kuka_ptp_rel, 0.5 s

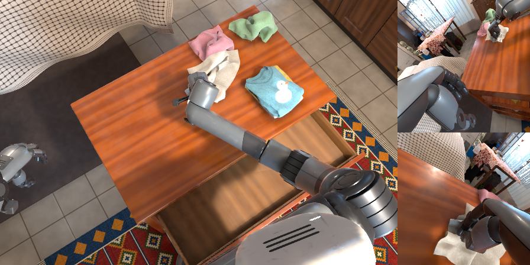R joints 20 13 -27 77 -10 -67 57, 635 -185 785, 0 -1 -100, 93 -37 0, 0, tips 15 51 119, 24 54 123, 6 56 124, -13 52 121. L joints 29 95 -34 113 107 -46 -22, 542 340 1017, 1 0 -100, -71 70 -1, 40, tips 17 -19 123, 26 -75 125, 6 -75 125, -15 -76 121. Torso joints 693. Base. Camera 143 74 1834, 32 -17 -93, -50 -87 -1

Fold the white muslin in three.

R: PTP_REL {A1 0.51, A2 0.37, A3 0.76, A4 4.93, A5 1.77, A6 -3.95, A7 -3.64}
R: SET_index({index_x 0.0, index_y -1.2, index_z -0.5})
R: SET_ring({ring_x 0.1, ring_y -1.1, ring_z 0.3})
